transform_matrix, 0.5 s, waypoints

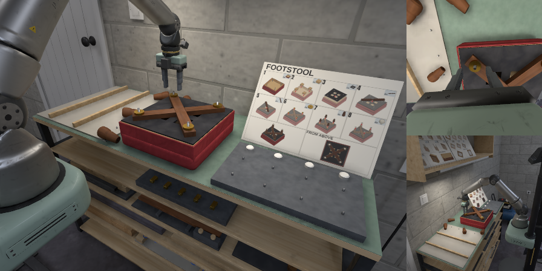R 627 38 160, 1 0 -100, 4 -100 0, 54. Base. Camera -92 -505 457, 75 42 -51, 49 -87 2
matrix: 0.999 0.036 0.005 0.627 0.036 -0.999 -0.001 0.038 0.005 0.001 -1.000 0.160; gripper: 0.054
base: 0.000 0.000 0.000

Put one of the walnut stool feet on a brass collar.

matrix: 0.778 0.626 0.048 0.609 0.625 -0.779 0.039 0.083 0.062 0.000 -0.998 0.167
